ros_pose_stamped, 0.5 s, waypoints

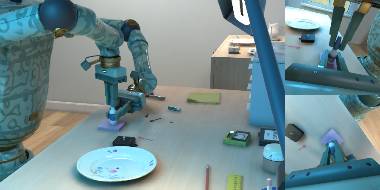R 440 32 87, -1 0 -100, -86 51 1, 15. L 444 32 41, -26 -91 -31, -96 27 0, 24. Camera 936 -1157 477, -30 91 -28, 95 30 -2
right_pose: {position: {x: 0.4404, y: 0.0318, z: 0.0871}, orientation: {x: 0.494, y: -0.869, z: -0.003, w: 0.002}}
right_gripper: {position: 0.0149}
left_pose: {position: {x: 0.4438, y: 0.0321, z: 0.0408}, orientation: {x: 0.487, y: -0.646, z: 0.355, w: 0.469}}
left_gripper: {position: 0.0243}

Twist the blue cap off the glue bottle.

right_pose: {position: {x: 0.4432, y: 0.0281, z: 0.1227}, orientation: {x: 0.490, y: -0.872, z: -0.005, w: -0.008}}
right_gripper: {position: 0.0000}
left_pose: {position: {x: 0.4440, y: 0.0320, z: 0.0410}, orientation: {x: 0.488, y: -0.646, z: 0.354, w: 0.468}}
left_gripper: {position: 0.0219}
